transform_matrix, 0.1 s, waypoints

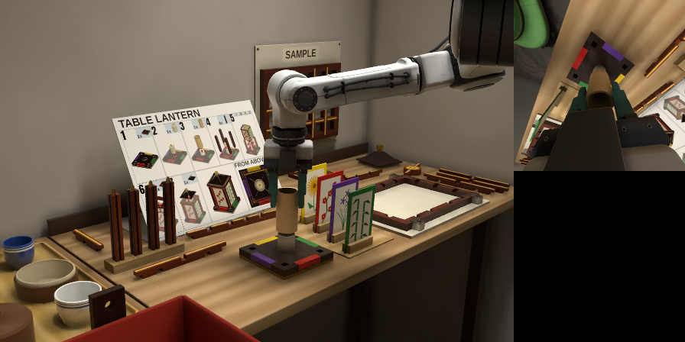R 617 -339 133, 0 -1 -100, 100 5 0, 45. Base. Camera 529 757 511, 13 -95 -28, -99 -14 0
matrix: -0.051 0.999 0.004 0.617 0.999 0.051 -0.007 -0.339 -0.007 0.004 -1.000 0.133; gripper: 0.045
base: 0.000 0.000 0.000

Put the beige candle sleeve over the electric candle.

matrix: -0.058 0.998 0.004 0.618 0.998 0.058 -0.001 -0.340 -0.002 0.004 -1.000 0.127; gripper: 0.042
